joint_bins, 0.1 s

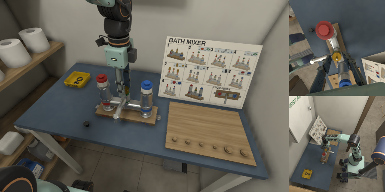R joints -21 18 -35 113 12 53 74, 446 -67 162, 0 0 -100, 100 -7 0, 46. Torso joints 319. Base. Camera 62 -217 528, 69 12 -71, 19 -98 2

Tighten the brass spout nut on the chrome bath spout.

135 127 137 128 124 127 86 85 128 128 128 128
